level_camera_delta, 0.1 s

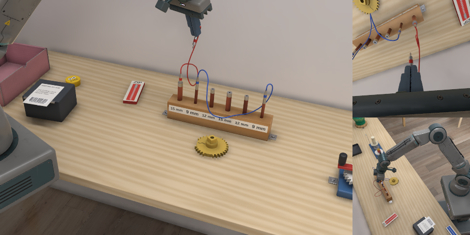R 65 481 1136, 23 94 27, -76 0 65, 0. Base. Camera 756, 1 56 83, 100 -2 0

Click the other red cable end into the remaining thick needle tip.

R550506467515496487499 B500500500
